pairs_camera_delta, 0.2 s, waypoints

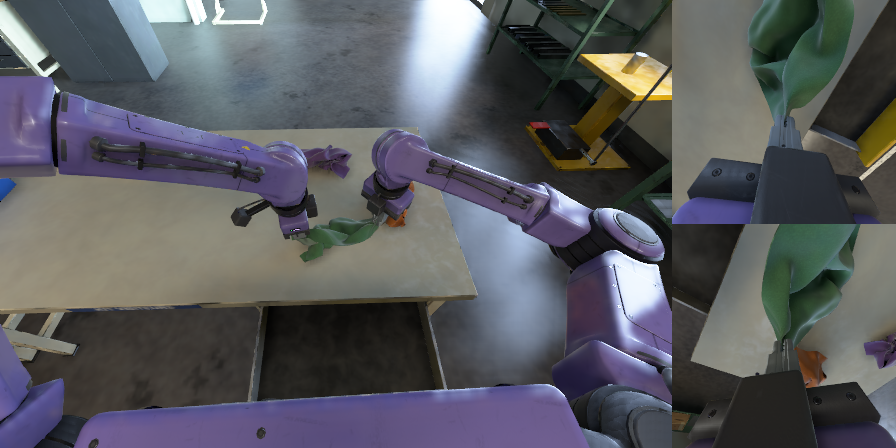R 104 -14 614, -1 48 88, -73 -60 32, 3. L -83 17 569, 0 46 89, 23 87 -44, 3. Base. Head -3 54. Camera 1476, 0 -58 -81

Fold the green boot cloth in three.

R: position x=-6 y=-16 z=-31 rotation rx=+3.0 ry=+5.6 rz=+11.7 grip=-3 | L: position x=-26 y=-37 z=-29 rotation rx=+4.7 ry=+1.7 rz=+4.9 grip=-1 | base forward=+0 left=+0 turn_left=+0.0
